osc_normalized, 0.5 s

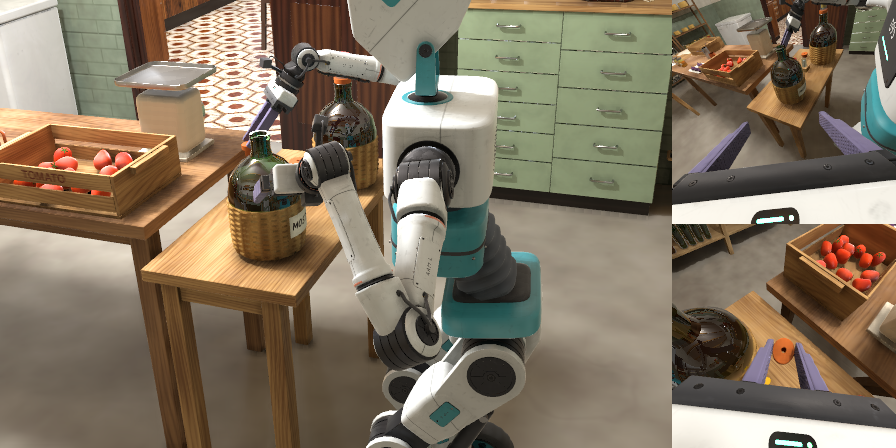R 566 -331 950, 55 29 -79, 47 -88 0, 39. L 297 215 1060, 43 -71 -55, -89 -45 -11, 128. Base. Camera -104 1563 1693, 21 -87 -45, -98 -21 -5

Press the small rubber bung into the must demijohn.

[-0.472, 0.267, 0.514, -0.001, 0.012, -0.126, 0.41, 0.000, 0.000, 0.000, 0.000, 0.000, 0.000, -1.00, 0.000, 0.000, 0.000]
